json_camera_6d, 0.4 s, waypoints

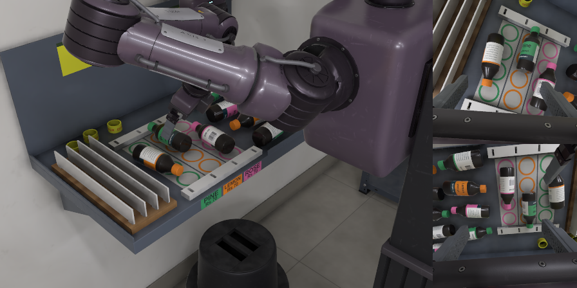R -30 -248 1203, 2 83 56, -70 41 -58, 110. L -83 -59 1133, -33 51 79, 49 -62 61, 110. Base. Camera 743, -2 -83 -56
{"right": {"position": [-0.030, -0.248, 1.203], "rotation": [0.713, 0.378, -0.591, -0.701, 0.410, -0.583], "gripper": 0.110}, "left": {"position": [-0.083, -0.059, 1.133], "rotation": [-0.806, -0.590, 0.052, 0.495, -0.622, 0.607], "gripper": 0.110}, "base": [0.000, 0.000, 0.000]}

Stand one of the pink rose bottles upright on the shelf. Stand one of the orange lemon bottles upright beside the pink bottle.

{"right": {"position": [-0.030, -0.248, 1.203], "rotation": [0.713, 0.378, -0.591, -0.701, 0.410, -0.583], "gripper": 0.110}, "left": {"position": [-0.105, -0.065, 1.121], "rotation": [-0.661, -0.744, 0.097, 0.609, -0.456, 0.649], "gripper": 0.110}, "base": [0.000, 0.000, 0.000]}
